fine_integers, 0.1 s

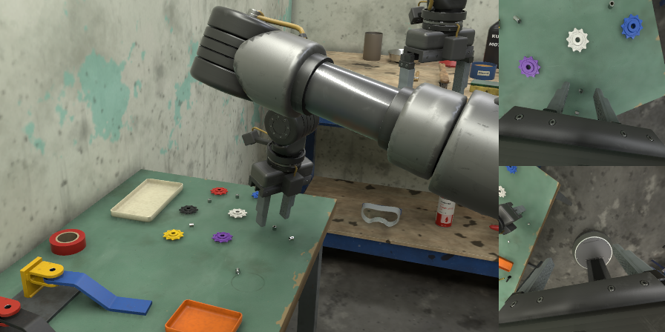R 455 47 267, 0 0 -100, 0 -100 0, 110. L 584 281 30, 21 3 -98, 14 -99 0, 46. Camera -227 740 523, 82 -41 -39, -44 -90 1
45519,4697,26650,31405,1,-9,11000,58448,28116,3040,-31016,-2200,-3298,4609

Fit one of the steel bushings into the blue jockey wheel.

45477,4679,26646,31410,0,-9,11000,58371,28094,3001,-31032,-2205,-3297,1829
